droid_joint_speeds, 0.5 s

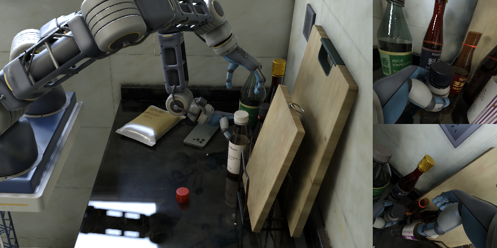R joints 14 51 66 90 93 -62 -96, 773 83 239, -1 0 -100, 99 -14 -1, 59, tips 12 4 104, 18 75 105, 4 75 105, -10 75 102. L joints 17 61 10 114 157 59 -115, 785 120 46, 52 -70 -49, -81 -58 -2, 44, tips 12 -11 104, 17 -67 105, 3 -69 105, -10 -68 102. Torso joints 571. Camera 654 -1010 807, -2 84 -54, 100 3 1

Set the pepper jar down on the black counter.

[-0.06, 0.28, -0.01, -0.40, -0.06, 0.13, -0.50, 0.27, 0.000, 0.000, 0.000, 0.000, 0.000, 0.000, 0.000, 0.000, 0.000, 0.000, 0.000, 0.000, 0.00, 0.01, 0.00, 0.00, 0.00, 0.00, 0.00, 0.64, 0.003, 0.000, 0.000, 0.000, 0.000, 0.000, 0.000, 0.000, 0.000, 0.000, -0.002, 0.000, 0.002]
